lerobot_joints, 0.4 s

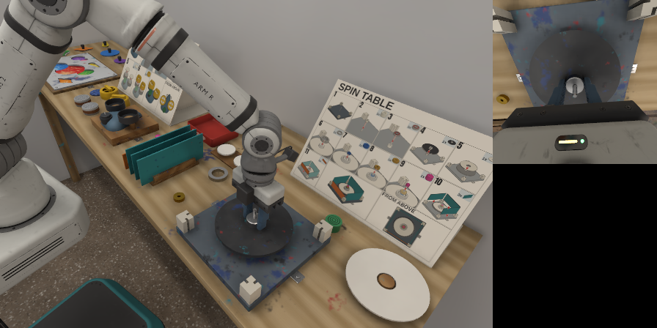R joints 58 36 97 0 47 -45, 356 -473 915, -1 1 -100, -22 -98 0, 36. Torso joints 490. Base. Camera -61 -725 1443, 66 44 -61, 58 -81 4
{"j1.pos": 57.9, "j2.pos": 35.6, "j3.pos": 97.5, "j4.pos": -0.2, "j5.pos": 47.4, "j6.pos": -45.1, "grip.pos": 32, "t1.pos": 490.2, "forward.pos": 0.0, "left.pos": 0.0, "turn_left.pos": 0.0}

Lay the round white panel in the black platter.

{"j1.pos": 57.9, "j2.pos": 35.6, "j3.pos": 97.4, "j4.pos": -0.2, "j5.pos": 47.5, "j6.pos": -45.1, "grip.pos": 44, "t1.pos": 490.2, "forward.pos": 0.1, "left.pos": 0.0, "turn_left.pos": 0.0}
